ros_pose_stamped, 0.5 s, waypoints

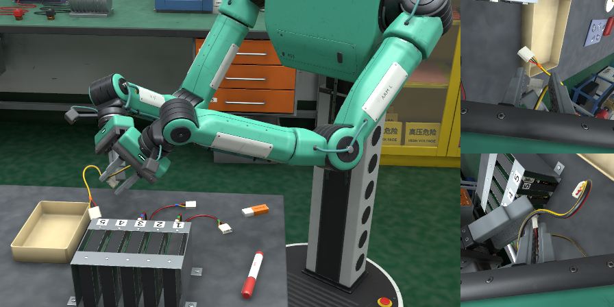R 716 -140 990, 49 59 -64, -3 -72 -69, 5. L 744 -128 992, 36 -60 -72, 33 -64 70, 33. Camera 1448 716 1607, -71 -54 -45, -61 79 1
right_pose: {position: {x: 0.7163, y: -0.1405, z: 0.9899}, orientation: {x: -0.899, y: 0.109, z: -0.227, w: 0.357}}
right_gripper: {position: 0.0050}
left_pose: {position: {x: 0.7441, y: -0.1281, z: 0.9920}, orientation: {x: 0.898, y: 0.226, z: 0.107, w: 0.361}}
left_gripper: {position: 0.0326}

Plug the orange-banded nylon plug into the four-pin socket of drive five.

right_pose: {position: {x: 0.7163, y: -0.1406, z: 0.9898}, orientation: {x: -0.899, y: 0.109, z: -0.228, w: 0.357}}
right_gripper: {position: 0.0000}
left_pose: {position: {x: 0.7382, y: -0.1108, z: 1.0080}, orientation: {x: 0.899, y: 0.226, z: 0.107, w: 0.360}}
left_gripper: {position: 0.0360}
